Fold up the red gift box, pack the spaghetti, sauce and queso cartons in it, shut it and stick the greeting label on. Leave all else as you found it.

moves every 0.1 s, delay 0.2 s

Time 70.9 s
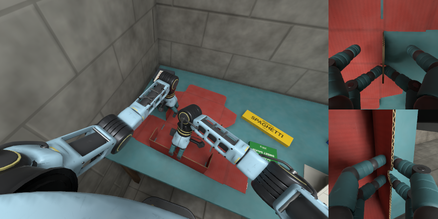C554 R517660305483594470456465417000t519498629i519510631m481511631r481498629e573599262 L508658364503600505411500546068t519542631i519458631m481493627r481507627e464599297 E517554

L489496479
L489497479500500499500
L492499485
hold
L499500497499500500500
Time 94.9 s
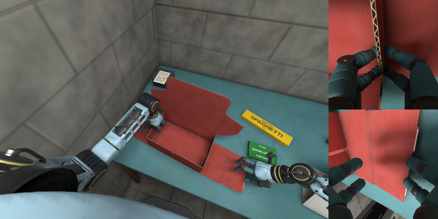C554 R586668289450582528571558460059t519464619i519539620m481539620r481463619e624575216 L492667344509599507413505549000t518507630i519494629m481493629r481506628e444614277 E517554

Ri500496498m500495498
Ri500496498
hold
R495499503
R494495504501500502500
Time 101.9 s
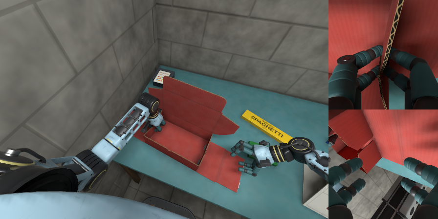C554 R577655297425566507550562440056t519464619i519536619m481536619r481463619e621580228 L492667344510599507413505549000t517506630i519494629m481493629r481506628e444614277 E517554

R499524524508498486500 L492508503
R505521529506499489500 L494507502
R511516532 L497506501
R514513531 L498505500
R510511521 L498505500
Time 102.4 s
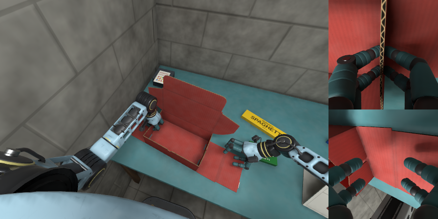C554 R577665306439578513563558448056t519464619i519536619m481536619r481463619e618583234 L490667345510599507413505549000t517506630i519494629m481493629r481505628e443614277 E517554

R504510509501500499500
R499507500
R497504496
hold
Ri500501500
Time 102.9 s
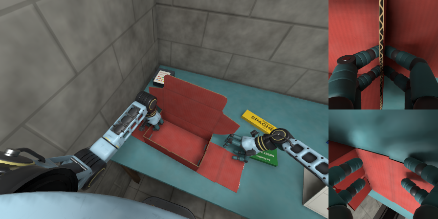C554 R581670313441579514565557449056t519464619i519536619m481536619r481463619e613587240 L490666345509599506413505549000t518506630i519494629m481493629r481506628e443614277 E517554

hold
Ri500502500
hold
Ri500503501
R499501500 L499505500
R499502500 L499503500
L499502500
Ri500504501
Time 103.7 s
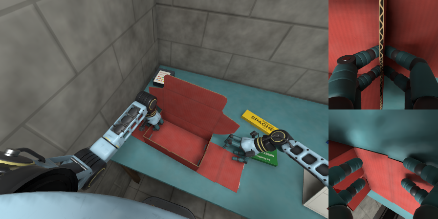C554 R581670313441579514565557449055t519464619i519535619m481536619r481463619e614587240 L490666345509599506413505549000t518506630i519494629m481493629r481506628e443614277 E517554

hold
Ri500505501
Ri500506502
hold
B499500500
Ri500507502 B491503499
B476507496
Ri500508502 B461512494
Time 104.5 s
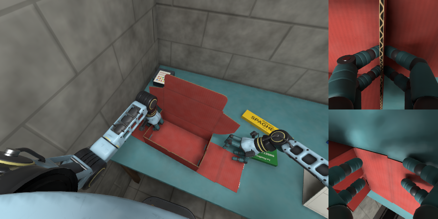C554 R581671313441580514565557449055t519464619i519535618m481536619r481463619e614587240 L490666345509599506413505549000t518506630i519494629m481493629r481506628e444614277 E517554

Ri500511503 B453514493
Ri500512503 B452514493
Ri500511502 B458512493
B472509495
hold
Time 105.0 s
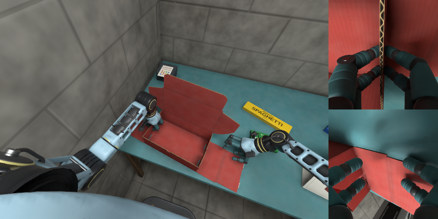C554 R581670312442580514565557450056t519464619i519536619m481536619r481463619e615587240 L490666344509599506413505549000t518506630i519494629m481493629r481506628e444614277 E517554

hold
hold
Ri500507501
hold
hold
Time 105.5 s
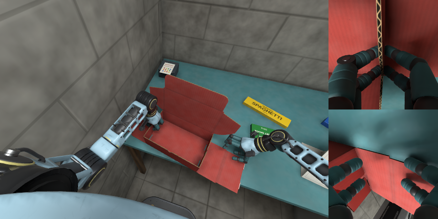C554 R581670313441580514565556449056t519464619i519536619m481536619r481463619e614587240 L490666345509599506413505549000t518506630i519494629m481493629r481506628e443614277 E517554

R503494499500500500500 L499501500500500500500
R506488495
R503485477 L499502499
R494486455501500501500i500501500 L499503499
R489491438503500501500i500497499 L499504499
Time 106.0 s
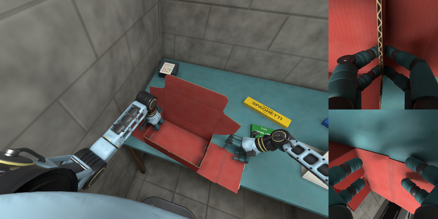C554 R582669312442580514565556449059t519464619i519539620m481536619r481463619e615586238 L490666344509599506413505550000t518506630i519494629m481493629r481506628e443614277 E517554

R488494430505500501500i500496498 L499505499
R490497429506500501500
R492499429507500502500
R493506433506500502500
R494513441506500502500
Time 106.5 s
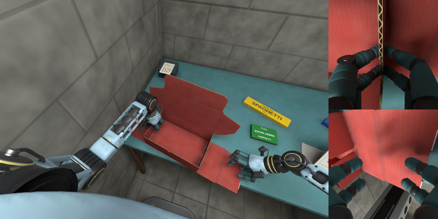C554 R579665290442579519565559452057t519464619i519537619m481536619r481463619e623577219 L490666345509599506413505550000t518506630i519494629m481493629r481506628e443614277 E517554

R496519460
R497520480
R498520494
R497519499
R498513500
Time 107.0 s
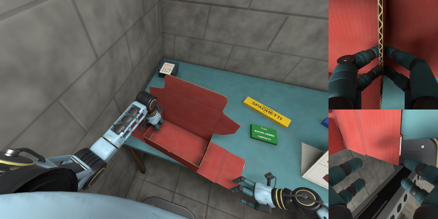C554 R577670269441577525564564456057t519464619i519537619m481536619r481463619e625571207 L490666345509599506413505550000t518506630i519494629m481493629r481506628e443614278 E517554

hold
R499502500
hold
hold
Li501530480m501528481r501473482
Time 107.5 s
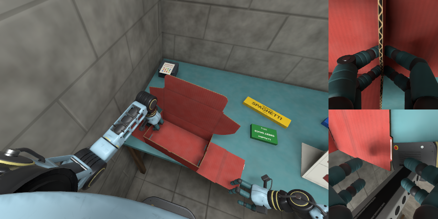C554 R577676268440576524563564456057t519464619i519537619m481536619r481463619e624575208 L490666345509599506413505550000t518506630i519494629m481493629r481506628e443614277 E517554

R491499503
R477499509500501499500 L498506500
R472497511500498500500
R478492507498491501500 L498507500
R490487501497484501500 L498508499
R497483498496479501500 L499509499
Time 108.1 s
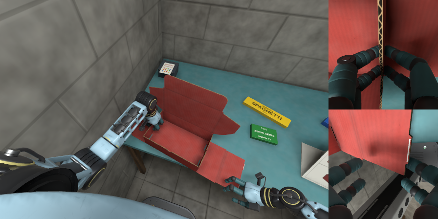C554 R570675271440577522565563457057t519464619i519537619m481536619r481463619e623577211 L490666345509599507413505550000t518506630i519494629m481493629r481506628e443614278 E517554

R501484497495477502500
R503486497494477502500
R505490500493477502500e498505521
R507493505493476501500
R512496515493479500500
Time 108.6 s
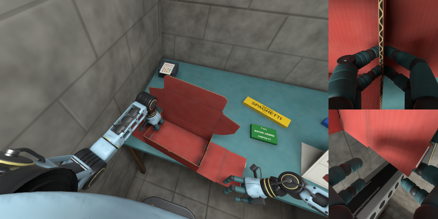C554 R570669270435576500573563473057t519464619i519537619m481536619r481463619e623577214 L490667345509599507413505550000t518506630i519494629m481493629r481506628e443614278 E517554

R518497528494486500500
R522497538494494500500i500500501
R523496544495499500500
R519495540495505500500
R512494530494513500500i500499500
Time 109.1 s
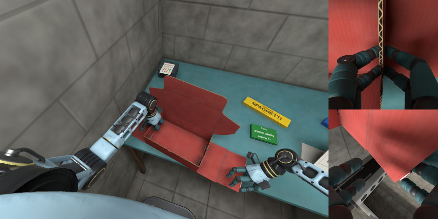C554 R578668280436574479577562483057t519464619i519537619m481536619r481463619e619583229 L490667345509599507413505550000t518506630i519494629m481493629r481506628e443614278 E517554

R504493520494518500500
R499492513494520500500
R497491511495520501500
R496490510496520502500
R495488510497519503500i500499499
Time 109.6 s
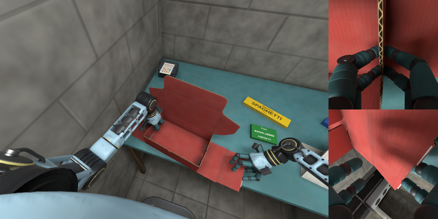C554 R581665288432572486571560464057t519464619i519537620m481537619r481463619e618584233 L490667345509599507413505550000t518506630i519494629m481493629r481506628e443614278 E517554

R492485511498517504500
R489483512499515504500
R486481513500515504500m500497499
R483481514501515503500
R481482515503515502500
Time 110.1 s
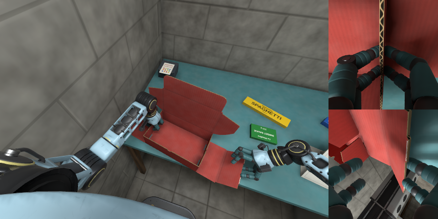C554 R579659293428569502556561444056t519464619i519536619m481538619r481463619e621581227 L490667345509599507413505550000t518506630i519494629m481493629r481506628e443614278 E517554

R482487513503512502500m500498500
R488492508503508501500
hold
R497500502
R498501502501500501500m500500501
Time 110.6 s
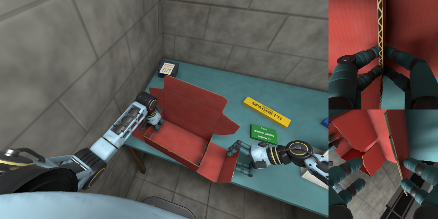C554 R574653297428568515546563437056t519464619i519536619m481536618r481463619e623578224 L490667345510599507413505550000t518506630i519494629m481493629r481506628e443614278 E517554

hold
hold
R497501501m500500501
hold
R498502499502496498500
R498503496503492497500m500500501
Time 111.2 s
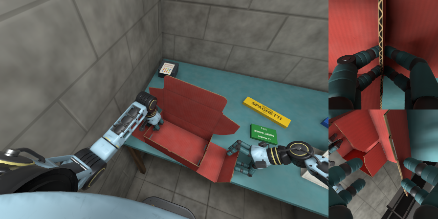C554 R574653297427567516545564438056t519464619i519536619m481536618r481463619e622578224 L490667345509599507413505550000t518506630i519494629m481493629r481506628e443614278 E517554

R498503495505488496500
R497503494505488496500
R496503494507491495500
R495504494509495494500m500501502
R494505494510498493500
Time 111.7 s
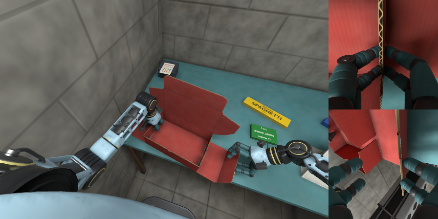C554 R574654295429569510555564447056t519464619i519536619m481535619r481463619e622578224 L490667345509599507413505550000t518506630i519494629m481493629r481506628e443614278 E517554

R494505494511500492500
R494506493512502491500
R492504493514505490500
R487489495513506491500m500499499
R481472499511505493500
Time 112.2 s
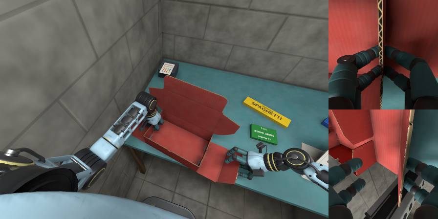C554 R572656292438575522564565459056t519464619i519536619m481537620r481463619e624575218 L490667345509599507413505550000t518506630i519494629m481493629r481506628e443614278 E517554

R473464507508503499500i500500501
R466467516506502505500m500499499
R459474523506501509500m500499499e498507515
R455478526506500510500
R454484526506500511500i500499500
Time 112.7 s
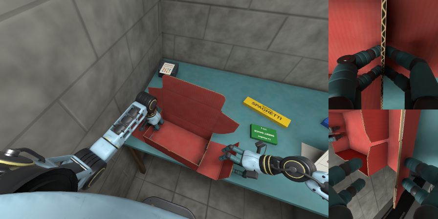C554 R563646295442574534564568463057t519464619i519537619m481537619r481463619e626571215 L490667345510599507413505550000t518506630i519494629m481493629r481506628e443614278 E517554

R461490522506500511500
R489492506505500509500
R519492488504500507500
R540498477503500505500
R546508473
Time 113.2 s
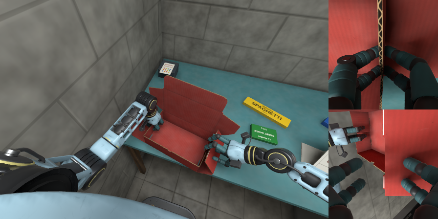C554 R550640302432562540553579469056t519464619i519536619m481536619r481463619e624576222 L490667345509599507413505550000t518506630i519494629m481493629r481506628e443614277 E517554

R545516474
R544519475
R543520475
R544520475500500501500
R544520475
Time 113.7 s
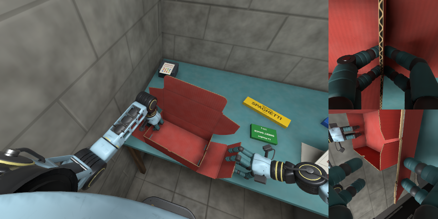C554 R568643292430558541550581471056t519464619i519537619m481536619r481463619e626569209 L490667345509599507413505550000t518506630i519494629m481493629r481506628e443614278 E517554

R542522476501500501500
R531531482503500504500
R519540489505500507500
R508533495504500507500
R502519499
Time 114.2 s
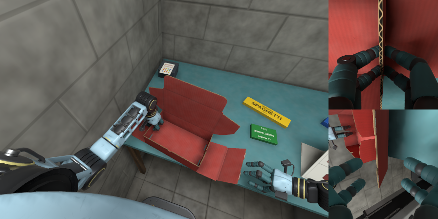C554 R585654282428555542547584472056t519464619i519536619m481536619r481463619e625568205 L490667345509599507413505550000t518506630i519494629m481493629r481506628e443614278 E517554

hold
hold
hold
hold
R490509505501500501500
R482515510502500503500
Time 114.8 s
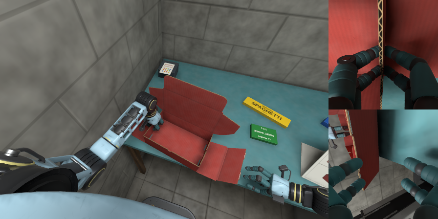C554 R587660281425550544543587475056t519464619i519536619m481536619r481463619e623576207 L490667345509599507413505550000t518506630i519494629m481493629r481506628e443614278 E517554

R471508516
R466492520
R463480522
R461476523
R458478524
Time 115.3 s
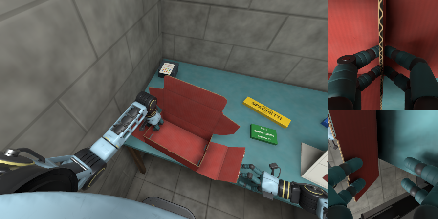C554 R579662285424547545541588476056t519464619i519536619m481536619r481463619e621581209 L490667345509599507413505550000t518506630i519494629m481493629r481506628e443614278 E517554

R455480526e501502516
R453483528
R452488528499500499500
R455495526497500495500
R459501524494500490500t500499500
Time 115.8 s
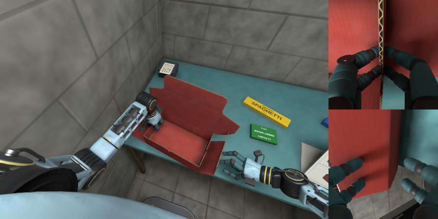C554 R562654295424547545541588476056t519464619i519536619m481536619r481464619e622581214 L490667345509599507413505550000t518506630i519494629m481493629r481506628e443614278 E517554

R464503520491500485500
R470501517489500482500
R481500512489500481500
R491501508490500482500e497463551
R496503505490500483500
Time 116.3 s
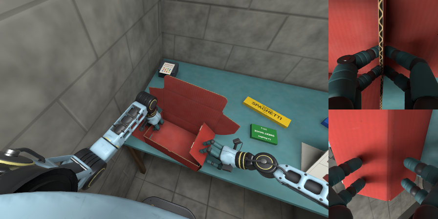C554 R545653304431561540552579469057t519463619i519536619m481536619r481463619e621578231 L490667345509599507413505550000t518506630i519494629m481493629r481506628e443614278 E517554

R496504504490500483500
R496506503490500483500
R497506503490500483500
R497506503490501483500
R497506503490501483500
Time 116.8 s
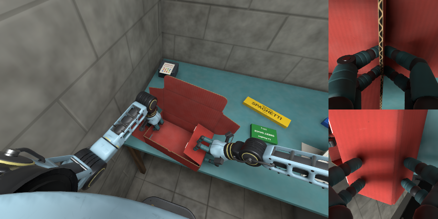C554 R543655306448580530569560460057t519463619i519536619m481536619r481463619e619569247 L490667345509599507413505550000t518506630i519494629m481493629r481506628e443614278 E517554

R497508502490501483500t500500501
R497509502490500483500
R497510501490500483500r500501500
R497512501490500483500t500501500
R497517501489500482500
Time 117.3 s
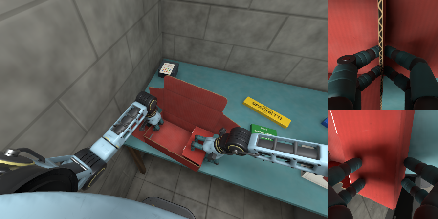C554 R543657307468593519580537453057t519463619i519536619m481536619r481463619e613569257 L490667345509599507413505550000t518506630i519494629m481493629r481506628e443614278 E517554

R497523501489500481500r500500501
R497527501490500483500r500499500
R498526500492500486500
R499518500
hold
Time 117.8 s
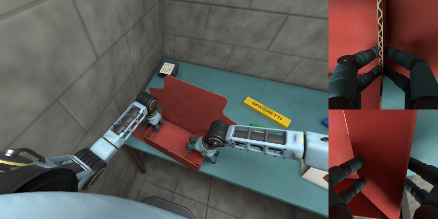C554 R543665307493600504586509450056t519464619i519536619m481536619r481464619e601571268 L490667345509599507413505550000t518506630i519494629m481493629r481506628e444614277 E517554

hold
R500501500500500499500i500500499
R499501500
Rt500499500
hold
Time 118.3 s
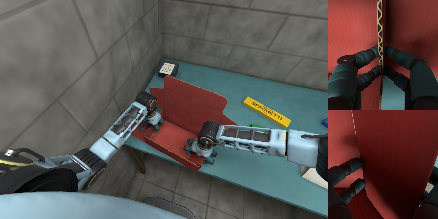C554 R543669307500600500586500450056t519464619i519537619m481536619r481463619e596574271 L490667345510599507413505550000t518506630i519494629m481493629r481506628e443614277 E517554

R503502498i500494496r500508494 L499507499500500500500
R508504495t500503499i500495499m500495499r500505499e505497498 L499505499501500499500
R514506492t500511497i500485496m500484495r500515496 L499504499502500499500
R517507491t500511497i500486497m500483495r500513498 L498502499503500498500
R515507491t500506498i500493498m500492497r500508498 L499501499
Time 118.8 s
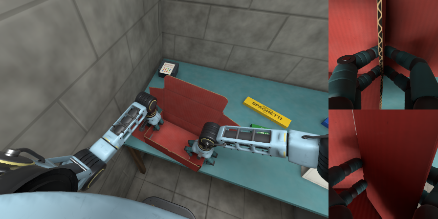C554 R544670306500600500586500450052t519465619i519532617m481534618r481467617e597574270 L490667345510599508413505550000t518506630i519494629m481493629r481506628e443614277 E517554

R509507494t500501498i500500498m500500498r500502498
R503506497t500500498i500502499m500502499r500502498
R500506499t500502498i500500498m500500498r500504497
Rt500503498i500497497m500497497r500505497
R499503499t500504498i500496497m500496497r500506497
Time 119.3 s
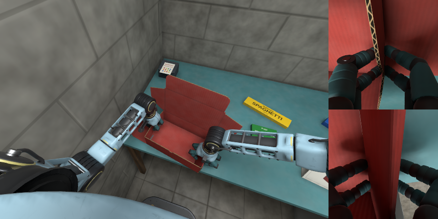C554 R548673303500600500586500450035t519473614i519524614m481524614r481474614e599573268 L490666344512599510413505550000t518506630i519494630m481493629r481506628e442615275 E517554

R500502499t500504497i500495496m500496496r500506497
Rt500506494i500494494m500494494r500508494
Rt500506494i500494494r500508494
Rt500510495i500490494m500490494r500513493
Ri500491494m500490494
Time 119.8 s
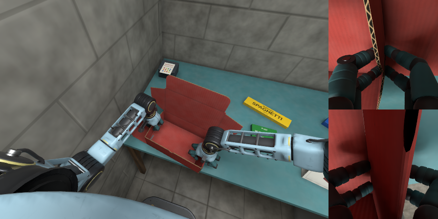C554 R548674303500600500586500450024t519478610i519518608m481519608r481478610e599574268 L490666344512599510414505550000t519506630i519494630m481493629r481506628e442615274 E517554

Ri500490494m500490494r500511494
Ri500490493m500490493
Ri500490493r500509495
Ri500489492m500489492
Ri500489491m500489491r500510494
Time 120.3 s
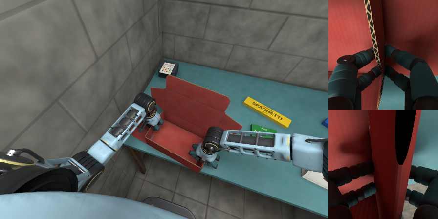C554 R548674303501600500586499450017t519483608i519516607m481516607r481483609e598574268 L490666344512599510413505550000t519506630i519494630m481493629r481506628e442615274 E517554

Rt500505498i500488491m500488490
Ri500488490r500510494
Ri500487489m500487489
Rt500505497r500511493
Ri500487488m500486488
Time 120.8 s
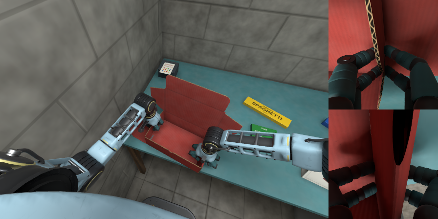C554 R548674303501600500586498450015t519484609i519515607m481516607r481484609e598574268 L490666344512599510413505550000t519506630i519494630m481493629r481506628e442615275 E517554

Ri500486487m500486487
Rt500505497m500486486r500511492
R499498499i500486487m500486486r500511492
hold
Ri500486486r500511493
